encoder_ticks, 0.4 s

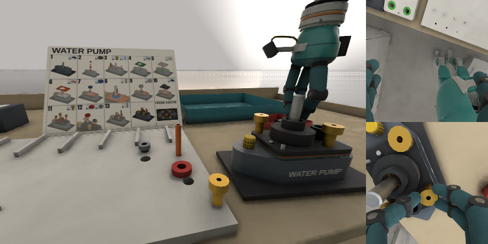R joints 41 102 -27 121 102 -86 81, 345 -395 111, -1 0 -100, 72 -69 0, 16, tips 0 -17 145, 12 15 146, -12 17 146. L joints 138 85 -83 101 -51 114 -37, 344 276 398, 0 0 -100, 0 -100 0, 126, tips 0 75 145, 12 -74 147, -12 -74 147. Torso joints 474. Base. Head -29 18. Camera 190 -44 189, 83 -45 -31, -48 -88 0
2520,3205,1739,3426,3206,1067,2966,16,0,-17,145,12,15,146,-12,17,146,3615,3010,1107,3193,1468,3348,1628,126,0,75,145,12,-74,147,-12,-74,147,474,0,0,2048,1723,2256

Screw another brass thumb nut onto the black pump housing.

2519,3207,1739,3429,3207,1067,2989,1,0,-3,139,12,5,142,-12,4,141,3616,3010,1108,3194,1469,3348,1628,126,0,75,145,12,-74,147,-12,-74,147,474,0,0,2048,1725,2255
